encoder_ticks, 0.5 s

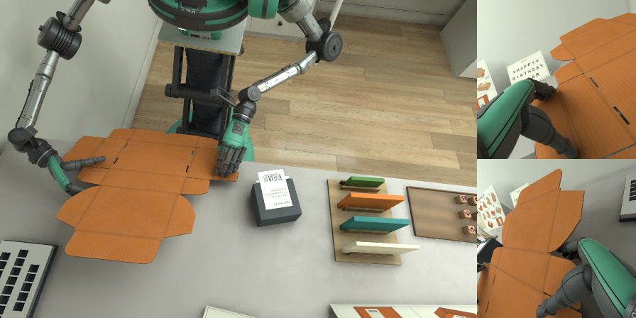R joints 44 38 -38 60 117 -63 -5, 563 -170 909, -32 85 -42, 95 29 -13, 96, tips 15 -12 123, 21 106 124, 3 106 125, -13 107 122, -28 104 102. L joints -13 46 -25 131 -25 -41 76, 427 152 880, 50 -23 -83, -86 -7 -50, 96, tips 15 12 123, 21 -106 124, 4 -106 125, -12 -107 122, -28 -104 102. Torso joints 298. Base. Camera 820 230 1689, -45 -3 -89, -17 98 6
2548,2480,1615,2729,3374,1334,1995,96,15,-12,123,21,106,124,3,106,125,-13,107,122,-28,104,102,1903,2572,1759,3536,1762,1583,2917,96,15,12,123,21,-106,124,4,-106,125,-12,-107,122,-28,-104,102,298,0,0,2048

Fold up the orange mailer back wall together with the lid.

2470,2456,1684,2765,3396,1400,1808,96,15,-12,123,21,106,124,4,105,125,-13,107,122,-28,104,102,2051,2619,1703,3512,2048,1462,2829,96,17,14,122,21,-106,124,3,-104,126,-13,-107,122,-28,-104,102,298,0,0,2048
